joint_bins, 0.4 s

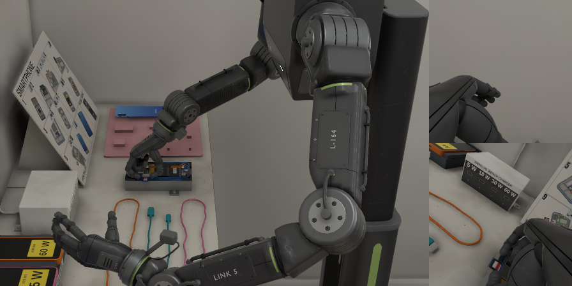R joints -13 35 -24 108 12 -44 43, 387 -198 35, -1 23 -97, 100 -3 -1, 14, tips 14 19 91, 14 56 92, 5 37 61, -8 34 54, -18 33 49. L joints 6 49 -31 78 19 47 114, 511 271 249, 30 -94 17, -91 -34 -23, 81, tips 13 10 103, 18 -89 104, 3 -89 105, -11 -90 102, -24 -88 86. Torso joints 879. Base. Camera 450 1328 971, -13 -87 -48, -99 14 3

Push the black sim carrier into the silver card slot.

128 109 126 141 89 93 135 35 129 132 128 128 128 128 128 128 129 128 128 128 128 128 128 128 128 128 128 128 128 128 255 128 128 128 128 128 128 128 128 128 128 128 128 128 128 128 128 128 128 128
